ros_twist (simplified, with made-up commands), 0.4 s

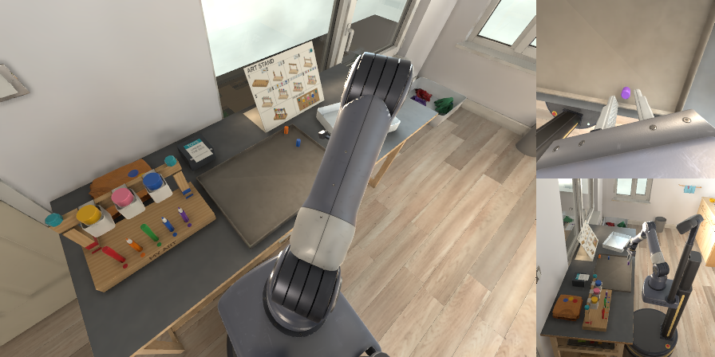R 369 -379 72, 14 10 -98, 57 -82 0, 32. Base. Camera 4 114 784, 51 -31 -80, -52 -86 0

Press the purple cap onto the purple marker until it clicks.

twist: {linear: {x: -0.001, y: 0.005, z: -0.037}, angular: {x: 0.00, y: 0.00, z: 0.00}}
gripper: {position: 0.032}
cmd_vel: {linear: {x: 0.000, y: 0.000}, angular: {z: 0.000}}
